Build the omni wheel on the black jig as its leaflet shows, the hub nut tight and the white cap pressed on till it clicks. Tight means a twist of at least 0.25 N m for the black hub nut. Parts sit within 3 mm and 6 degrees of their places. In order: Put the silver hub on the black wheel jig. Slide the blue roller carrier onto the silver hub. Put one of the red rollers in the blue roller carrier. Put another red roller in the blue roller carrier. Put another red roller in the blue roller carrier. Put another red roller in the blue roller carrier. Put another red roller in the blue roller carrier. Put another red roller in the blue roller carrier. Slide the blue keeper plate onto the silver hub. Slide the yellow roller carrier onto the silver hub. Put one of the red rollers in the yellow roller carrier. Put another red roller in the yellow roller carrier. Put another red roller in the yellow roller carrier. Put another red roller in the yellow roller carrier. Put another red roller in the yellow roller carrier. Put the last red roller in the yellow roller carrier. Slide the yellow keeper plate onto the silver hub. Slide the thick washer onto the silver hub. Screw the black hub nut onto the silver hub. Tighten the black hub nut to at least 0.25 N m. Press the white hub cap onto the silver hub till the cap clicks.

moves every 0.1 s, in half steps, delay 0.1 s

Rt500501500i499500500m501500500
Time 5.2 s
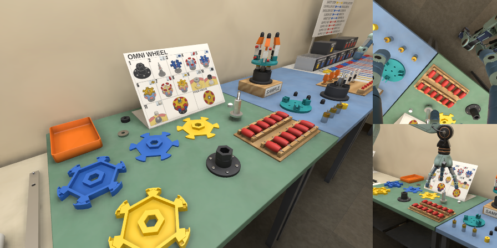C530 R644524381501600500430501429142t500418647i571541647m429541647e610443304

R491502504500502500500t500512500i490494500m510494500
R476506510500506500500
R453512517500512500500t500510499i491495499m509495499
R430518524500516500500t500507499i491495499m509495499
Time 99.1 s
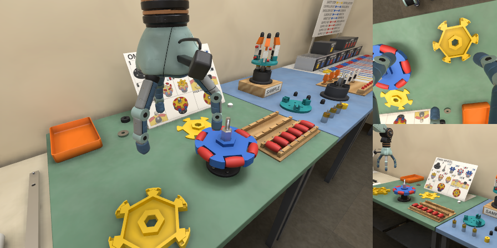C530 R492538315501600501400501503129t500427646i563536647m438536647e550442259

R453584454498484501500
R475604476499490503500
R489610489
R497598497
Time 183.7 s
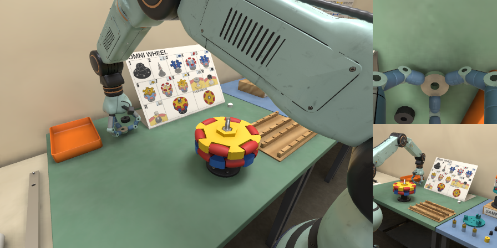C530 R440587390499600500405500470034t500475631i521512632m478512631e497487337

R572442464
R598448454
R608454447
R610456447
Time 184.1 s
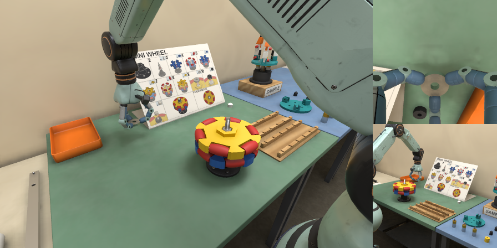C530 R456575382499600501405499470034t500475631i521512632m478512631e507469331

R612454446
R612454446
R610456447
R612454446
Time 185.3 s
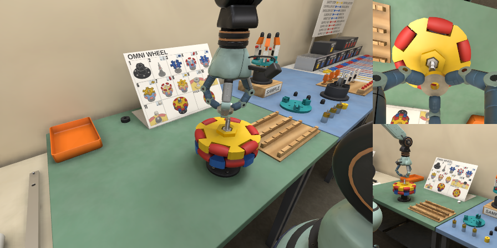C530 R525549348498600501405498470034t500475631i521512632m478512631e551436283

R504520500
hold
R502500499
hold
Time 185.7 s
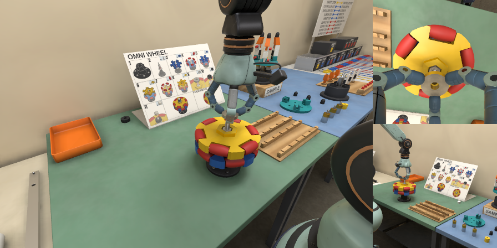C530 R526552348499600500405499469034t500475631i521512632m478512631e550436283

hold
R497502503499500498500i494496497m506497498
R496506506
R496512506499500498500
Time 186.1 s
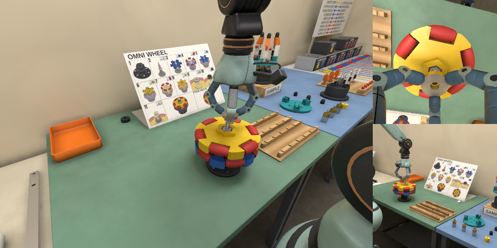C530 R526552348500600500405500469034t500475632i522512632m478512632e550436283

R499518503
R500526500
R500532500
R502532499
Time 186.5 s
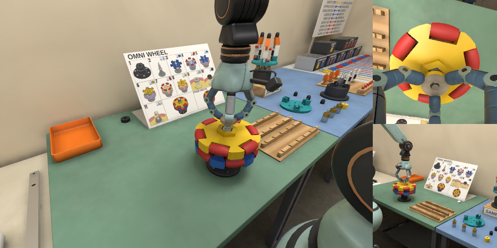C530 R526557348501600500405500469034t500475632i522512632m479512632e549436287

R502526499
hold
R500504500
hold
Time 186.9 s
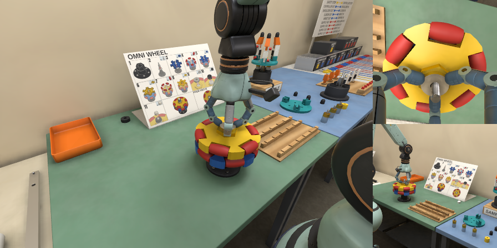C530 R526561348500600500405500469034t500475632i522512632m479512632e547437291

hold
Rt500503499i496497498m504498498
R500496500t500501499i498499499m502499499
R500488500t500499500i501501500m499500500
R500476500t500497500i503502500m497502500
R498456501t500495500i504502500m496503500
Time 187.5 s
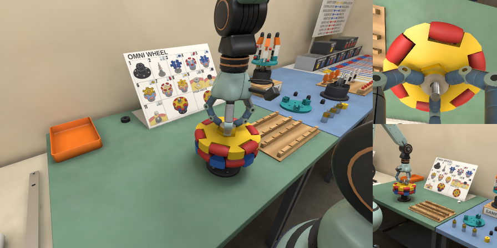C530 R526560348500600500405500469036t500474632i523513632m477513632e548436289

R487442505502504499500t500495500i504503500m495503500
R450460520502514499500t500496501
R410486539503524501500i502501501
R388502550503528501500
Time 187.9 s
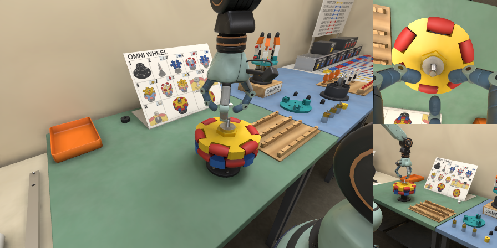C530 R521550350501600501403501474046t500469632i527515632m473516632e549436286

R384504549503530501500
R386504549505530502500
R384506549505530502500
R384506549506530504500
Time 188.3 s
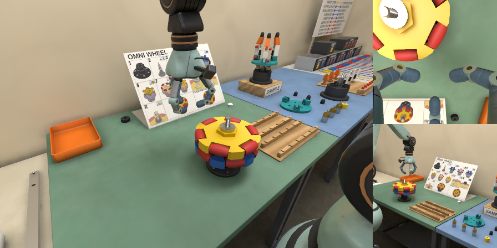C530 R497551361501600503400502496048t500468633i528516633m472516632e539440301

R382506550506530504500
R382506550504530505500
R382508550504530505500
R383508552506530504500
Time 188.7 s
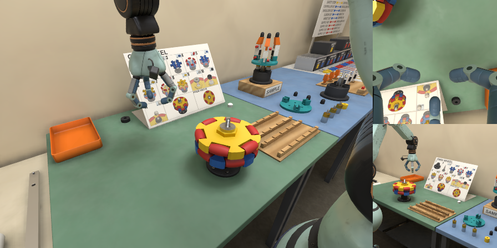C530 R469552373501600507402500521048t500468633i528516633m472516632e521451316

R388510554506530504500
R396518564507530506500
R406530577505532507500
R424546589505532507500
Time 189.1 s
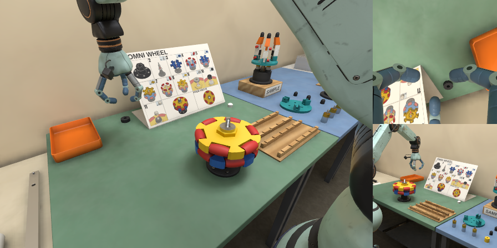C530 R448554383501600510408497540048t500468633i528516633m472516632e509462324

R446556595506530504500
R460560594506526504500
R470562590507522506500
R486564571504516505500
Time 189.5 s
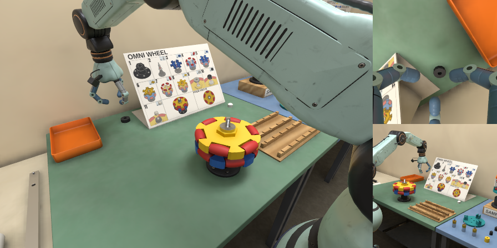C530 R434564402501599512419494559048t500468633i528516633m472516632e497487337

R499564550503510503500
R506552532
R508540519
R504522509
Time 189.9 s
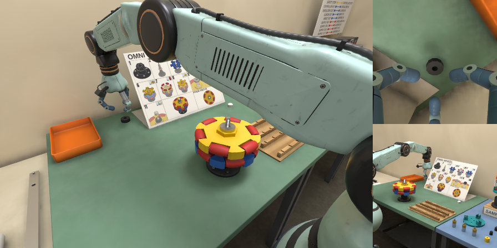C530 R433578414500599514425491565048t500468633i528516633m472516632e494506345

hold
R500500500
hold
hold
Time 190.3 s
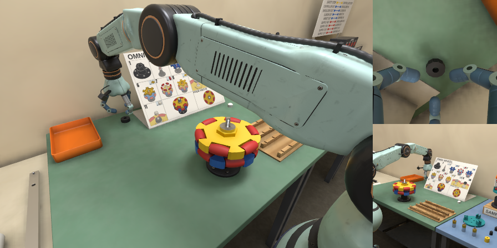C530 R434579415500599514425491565048t500468633i528516633m472516632e494506345

R498518501
R499534503
R500544504
R499546507498500501500
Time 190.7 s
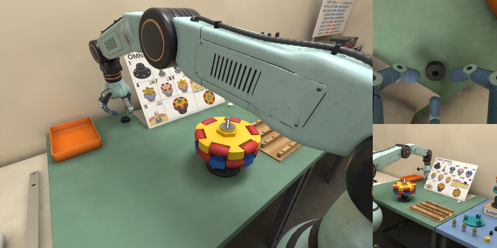C530 R433583415500599514425491565048t500468633i528516633m472516632e494508345

R498540505
R500528504
R501514502
hold
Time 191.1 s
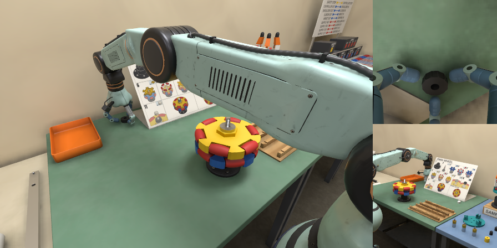C530 R433591416500599513425491565048t500468633i528516633m472516632e493515347

hold
Rt500504501i496498500m504497501
hold
Rt500504500i495498500m504498500
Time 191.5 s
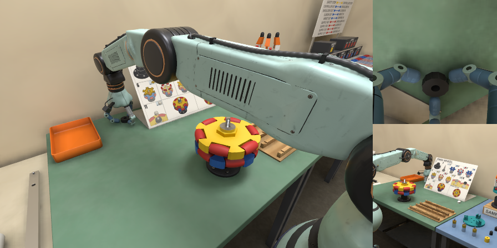C530 R433592416500599513425491565044t500470633i526515633m474515633e493515347

Rt500506500i495498500m505498500
Ri495498500m505498500
Rt500504500i496497500m505497500
Rt500500499i497498498m503498498
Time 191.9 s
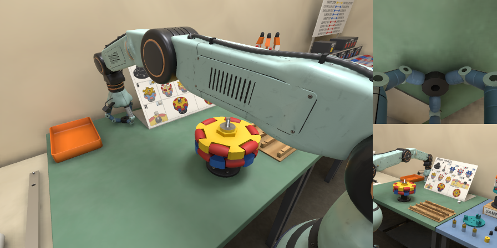C530 R433592416500599513425491565034t500476633i521513633m478513633e493515347

Rt500506496i489494493m511494493
Rt500511493i483490488m517490488
Rt500513492i481489486m519490486
Rt500513492i481489487m517491488
Rm517491489
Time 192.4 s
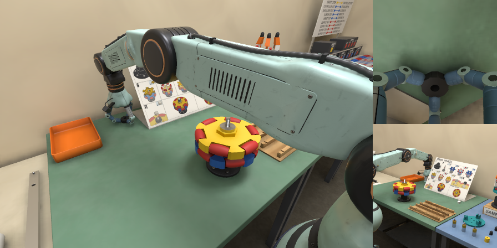C530 R433592416500599513425491565031t500476632i521512632m480511631e493515347

Rm517491490
hold
hold
R500484500
R499462498
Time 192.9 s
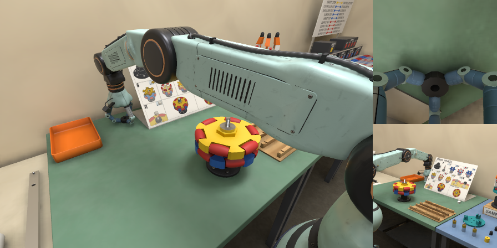C530 R433592416500599513425491565031t500476632i521512632m480511631e493515347

R495440489
R493424477500498500500
R502414458499490498500
R515410440498482496500
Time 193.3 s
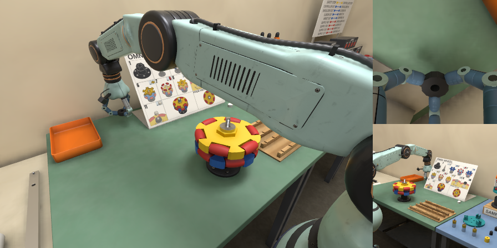C530 R432580414500599514424491565031t500476632i521512632m480511631e494506345

R527410424498474496500
R538416418497470497500
R550424415497464497500
R559432418496460495500
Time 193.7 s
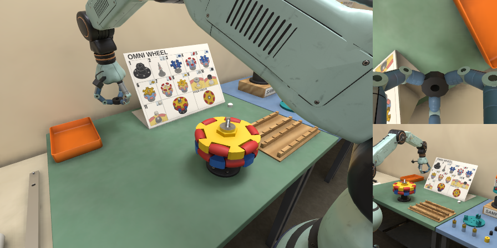C530 R438561399499599513414492550031t500476632i521512632m480511631e501478334

R574444422493454494500
R589456427493448494500
R601472435496444495500t500514491m516492490
R610484442496442495500
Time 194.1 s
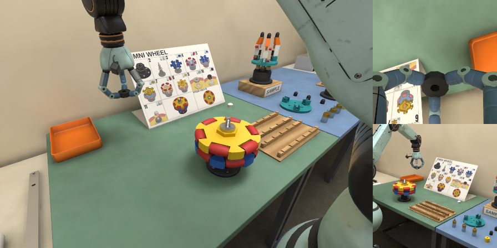C530 R453549382498599510402496519031t500476632i521512632m480511631e515457321

R611492449494442496500
R614494451494440496500
R614496451497440497500
R615496449497440497500i481488486m516491491
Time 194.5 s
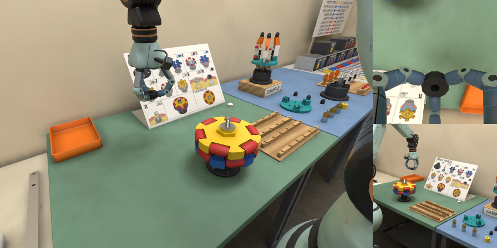C530 R477547370496600507403498475031t500476632i521512632m480511631e531444309

R613494450497442497500
R612494452497442497500
R612496452497442499500
R612498452497440499500
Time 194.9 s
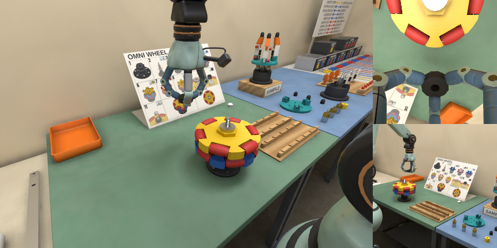C530 R502546359495600503423498437031t500476632i521512632m480511631e545438295

R600504455497446499500
R583514464497456499500
R548524480499474498500
R517530495
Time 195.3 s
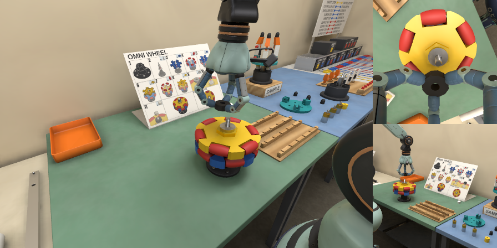C530 R523547349493600500453497412031t500476632i521512632m480510632e551436281

R503522501t500512492i483489488m515495491
Rt500509494i487491491m511497494
hold
R500500500i487490491
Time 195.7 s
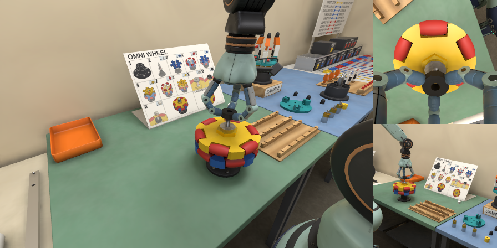C530 R525551348494600499456497410031t500476632i521512632m480510632e550436283

hold
R500504500500500496500
R500506500503500492500
R499510503
